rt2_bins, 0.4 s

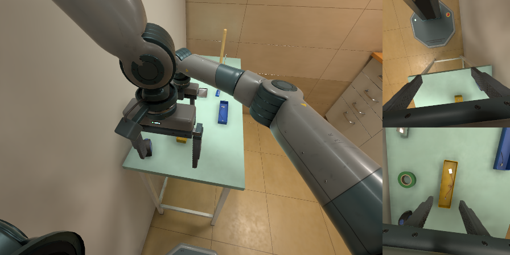R 668 156 982, 0 0 -100, -4 -100 0, 68. L 344 116 1138, 0 0 -100, 0 100 0, 128. Camera 134 16 1497, 67 13 -74, 19 -98 0

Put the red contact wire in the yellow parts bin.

0 128 128 129 128 128 128 115 128 128 128 128 128 128 0
